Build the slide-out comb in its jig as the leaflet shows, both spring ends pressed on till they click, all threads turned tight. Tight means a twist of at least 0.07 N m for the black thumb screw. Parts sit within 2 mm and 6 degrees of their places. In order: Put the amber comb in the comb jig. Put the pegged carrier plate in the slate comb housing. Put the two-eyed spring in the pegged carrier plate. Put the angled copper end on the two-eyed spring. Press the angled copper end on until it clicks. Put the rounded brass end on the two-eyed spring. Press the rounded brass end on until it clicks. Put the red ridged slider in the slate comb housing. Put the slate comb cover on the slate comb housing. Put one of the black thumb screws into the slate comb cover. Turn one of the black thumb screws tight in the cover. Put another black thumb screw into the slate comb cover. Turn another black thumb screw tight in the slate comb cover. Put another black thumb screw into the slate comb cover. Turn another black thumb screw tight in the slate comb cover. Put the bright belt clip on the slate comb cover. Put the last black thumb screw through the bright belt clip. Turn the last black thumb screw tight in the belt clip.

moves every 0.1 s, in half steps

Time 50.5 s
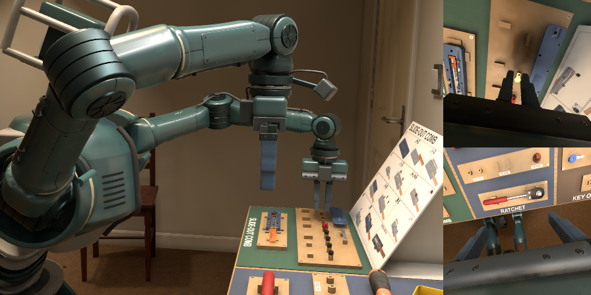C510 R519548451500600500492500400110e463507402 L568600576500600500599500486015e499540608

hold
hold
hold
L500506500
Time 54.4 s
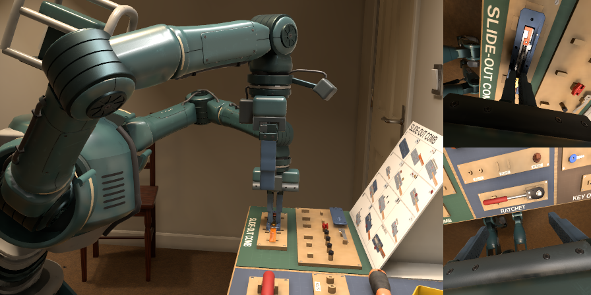C510 R519548451500600500492500400110e463507402 L536602562500600498599500488008e487538621

hold
L500502500500500500510
L500502500500500500507
hold
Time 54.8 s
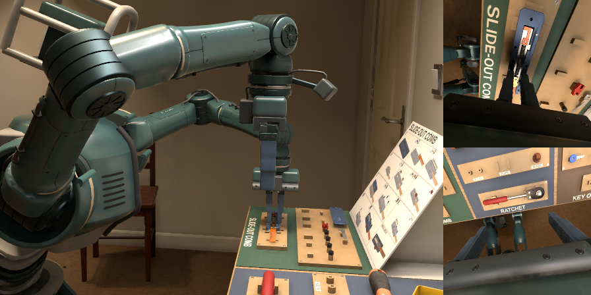C510 R519548451500600500492500400110e463507402 L536602562500600498599499488013e487539621

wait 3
L498498500
L500494500
L513492497502500500500
L522496493
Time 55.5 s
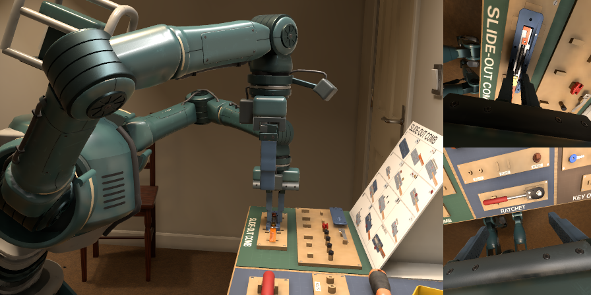C510 R519548451500600500492500400110e463507402 L537601562500600499599500488015e488538620

L518502492
L507504498
L502506500
L500510500
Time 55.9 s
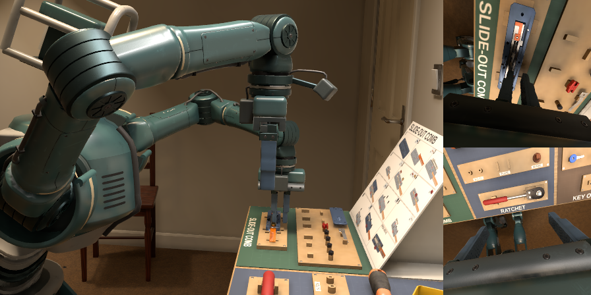C510 R519548451500600500492500400110e463507402 L539602561500600499599500488015e490538618

L500514500
L502520500
L502526500502500500500
L502532500
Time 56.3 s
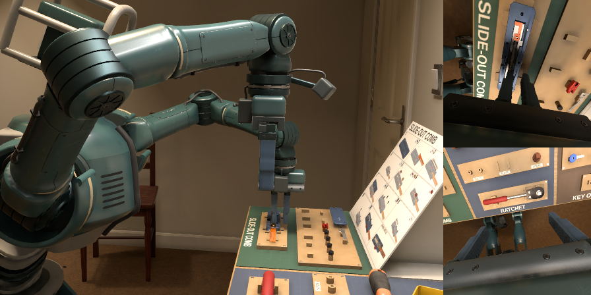C510 R519548451501600500492500400110e463507402 L539602560500600500599500488015e490538618

L502534500
L502532500
L500520502
L498508501
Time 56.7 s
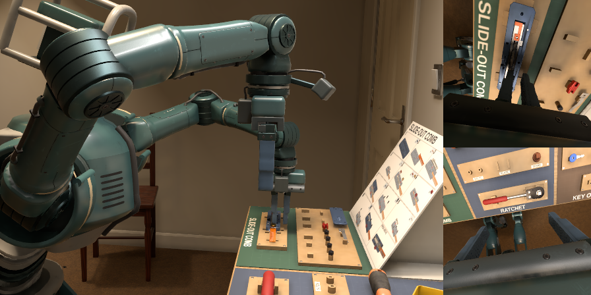C510 R519548450501600500492500400110e463507402 L539602560500600500599500488015e490539618

L500506500
L500504500
hold
hold
hold
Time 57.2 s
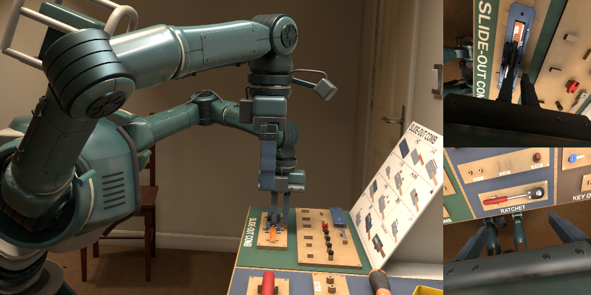C510 R519548451501600500492500400110e463507402 L539602560500600500599500488015e490539618

L500506500
L500512500
L500520500
L502530500
L502540500
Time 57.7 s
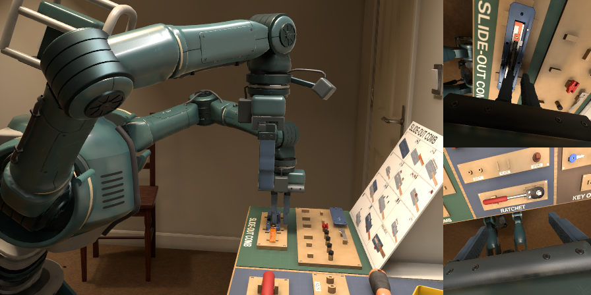C510 R519548451501600500492500400110e463507402 L539602560501600500599499488015e490539618

hold
L502538500
L500524502e500500500
L498508501
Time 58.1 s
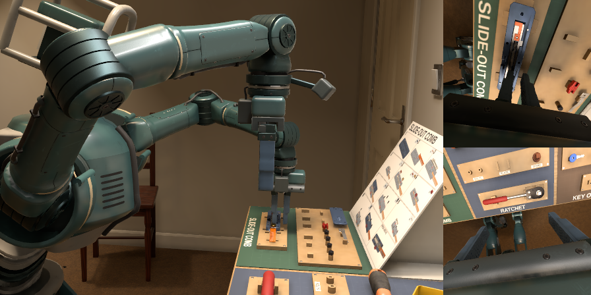C510 R519548450501600500492500400110e463507402 L539602560500600500599500488015e490539618

L498506501
L500504500
hold
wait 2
L500506500
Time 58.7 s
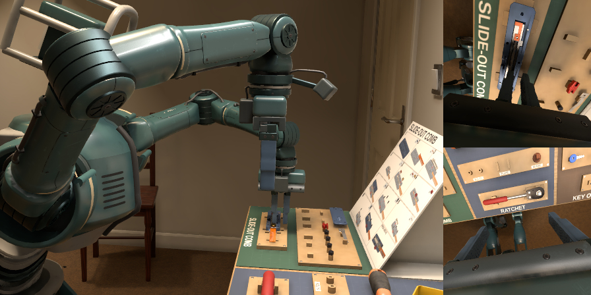C510 R519548451500600500492500400110e463507402 L539602560500600500599500488015e490538618

L500512500
L500520500
L502532500
L502544500
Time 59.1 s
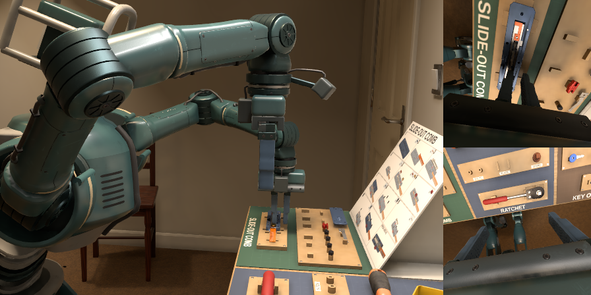C510 R518548450501600500492500400110e463507402 L539602560501600500599499488015e490538618

L502546500
L502544500
L500526502
L498510501
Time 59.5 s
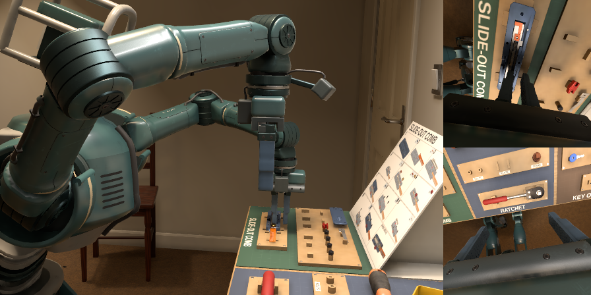C510 R519548450501600500492500400110e463507402 L539602560500600500599500488015e491539618

L498506501
hold
L500504500
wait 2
L498502500
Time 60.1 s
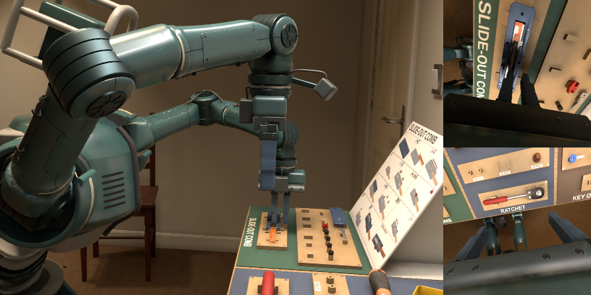C510 R519548451500600500492500400110e463507402 L539602560500600500599500488015e490539618

L498498501
hold
L498498500
L499502498
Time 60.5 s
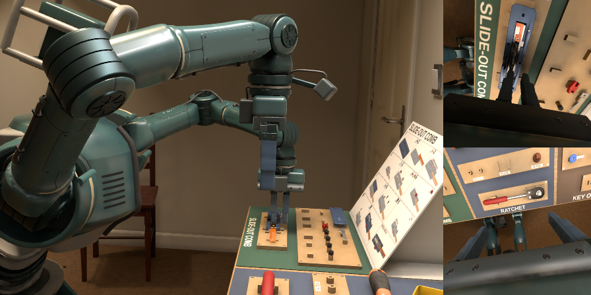C510 R519548451500600500492500400110e463507402 L539602561500600500599500488015e490539619

L500508500
L500514500
L502518500
L502526500500502500500e502502499
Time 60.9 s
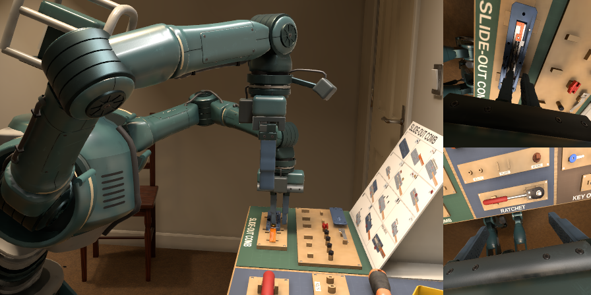C510 R519548451501600500492500400110e463507402 L539603560500600500599500488015e490539619

L502532500
L502534500500500500500
L501532502
L500518502
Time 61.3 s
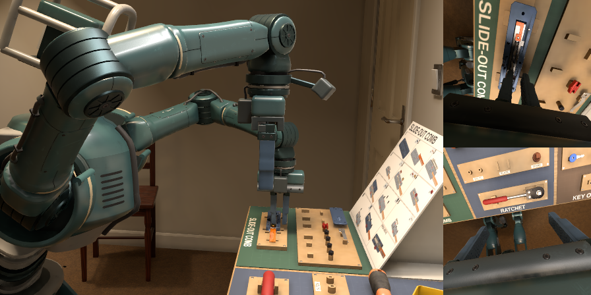C510 R519548450501600500492500400110e463507402 L539603560500600500599500487015e490538618

L500506502
L500504502
hold
hold
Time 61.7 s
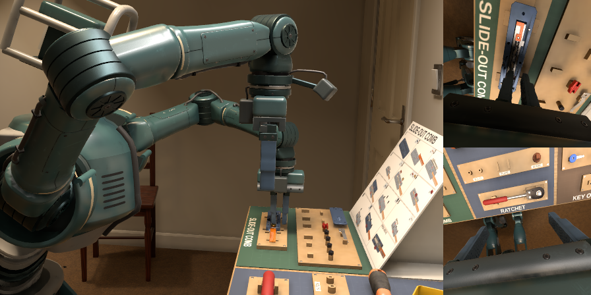C510 R519548450500600500492500400110e463507402 L539603560500600500599500487015e490538618

hold
L508488500
L523474498
L559474494
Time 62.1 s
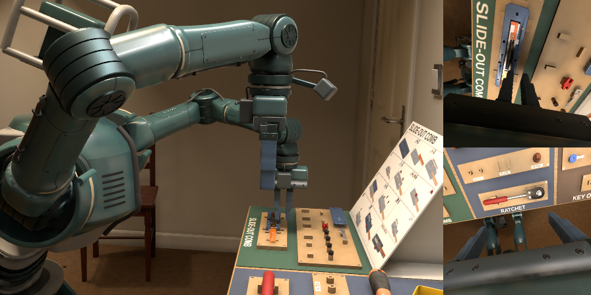C510 R519548451500600500492500400110e463507402 L541600560500600500599500487015e491538618

L589486489e546494446
L604498489e554498433
L600502488e552506430
L576506492e538510446
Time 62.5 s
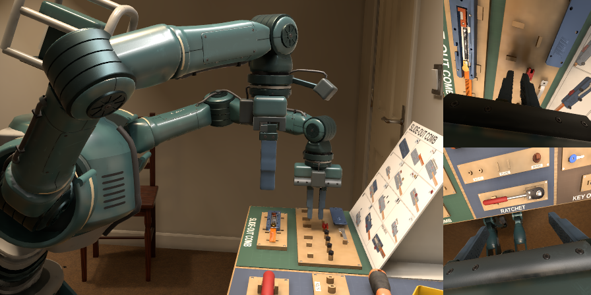C510 R519548451500600500492500400110e463507402 L562598557500600500599500487015e501537605

L549510494
L521508497500498498500
hold
hold
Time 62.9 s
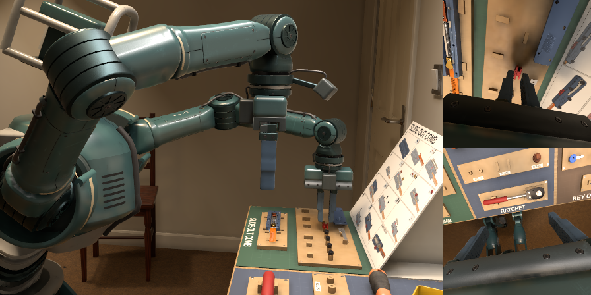C510 R519548451500600500492500400110e463507402 L566600556500600500599500488015e504539600

hold
hold
L501506502500500500507
L501512502
L500514502
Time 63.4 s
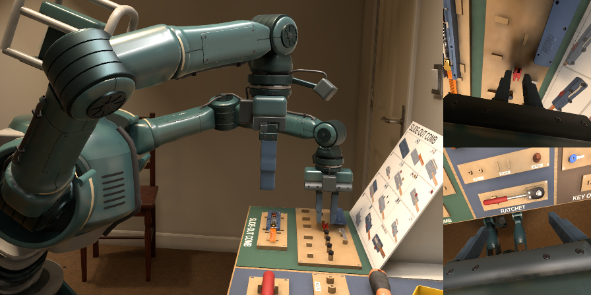C510 R519548451500600500492500400110e463507402 L567601557501600500599499488022e504539600

L500512500
L500508500
hold
L500502500
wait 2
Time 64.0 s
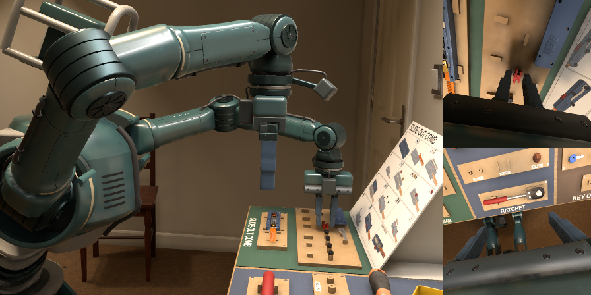C510 R519548451500600500492500400110e463507402 L567603557500600500599500488022e504540600

hold
L500500500500500500478
hold
hold
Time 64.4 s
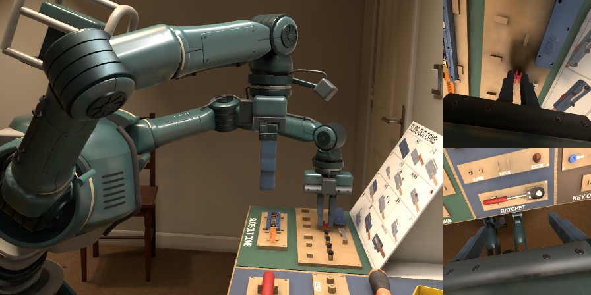C510 R519548451500600500492500400110e463507402 L567603557500600500599500488013e504540600

hold
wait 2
L494482501
L483468504500500502500
L452468513496500507500
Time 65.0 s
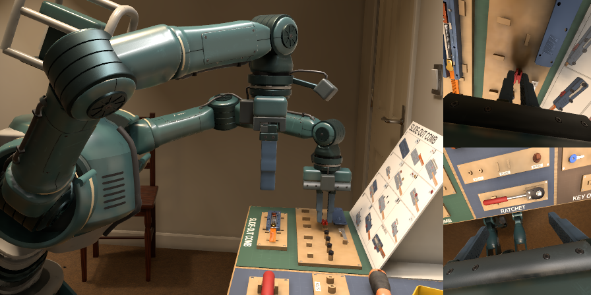C510 R519548451500600500492500400110e463507402 L565599557500600500599500488013e503539602

L419482521495500513500e462488554
L399492526494500515500e451492566
L395498526494502515500e447500565
L397504524494502515500e448510561
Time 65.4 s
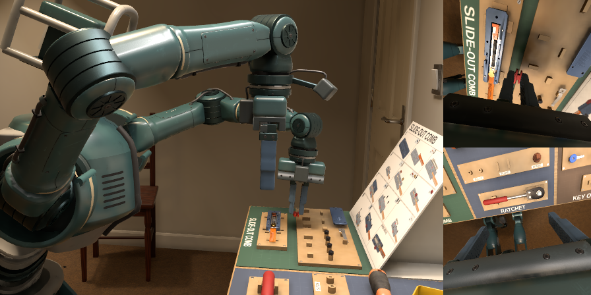C510 R519548451500600500492500400110e463507402 L546597562492600496599508487013e493537614

L407506525494500515500e452512552
L434512517495500511500e464510536
L463518509
L485514502
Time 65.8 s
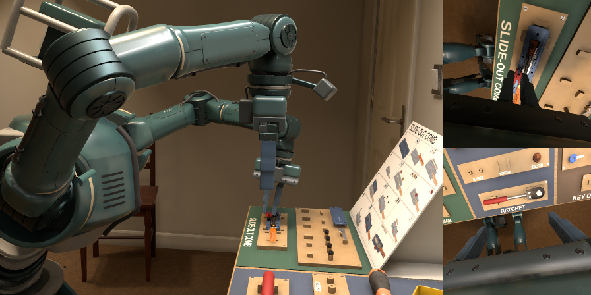C510 R519548451500600500492500400110e463507402 L532599566484599493598515487013e486540623

L496506501500500502500
hold
hold
L502504500
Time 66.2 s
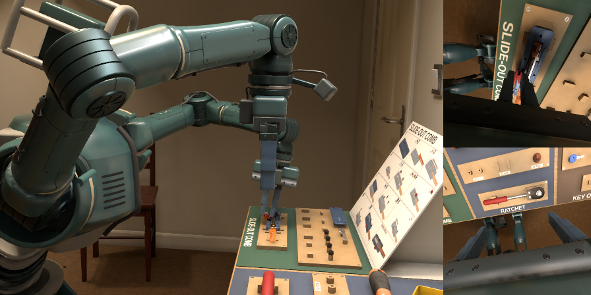C510 R519548451500600500492500400110e463507402 L532600567484598493598515487013e486540623

L502508500
L504506501
L506504499
L503504503
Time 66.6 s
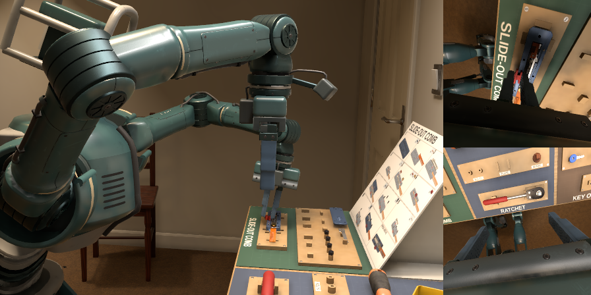C510 R519548451500600500492500400110e463507402 L532601567484598493598515487013e486540623

L501502506501500496500
L499504504506500485500
L498506500510500476500
L499504498509500482500
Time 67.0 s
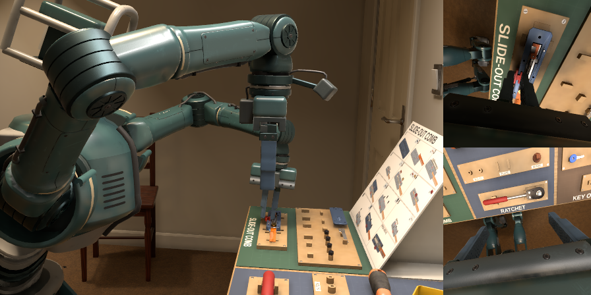C510 R519548451500600500492500400110e463507402 L532602567493600497599507487013e484540624

hold
hold
L499502498501500496500
L499502498502500490500
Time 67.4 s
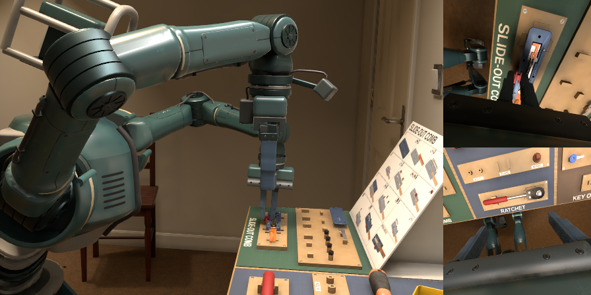C510 R519548451500600500492500400110e463507402 L532602567497600499599503487013e484540625

hold
L500502500
hold
hold
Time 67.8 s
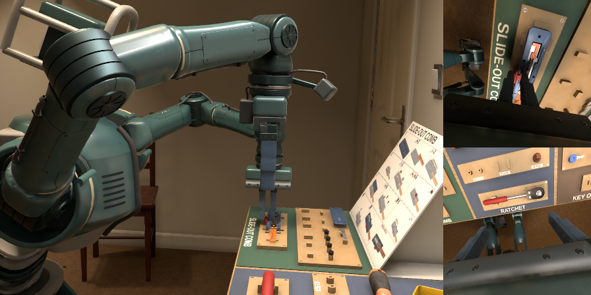C510 R519548451500600500492500400110e463507402 L532602567500600499599500487013e483540625

hold
L500500500502500500510
L500500500502500500507
hold
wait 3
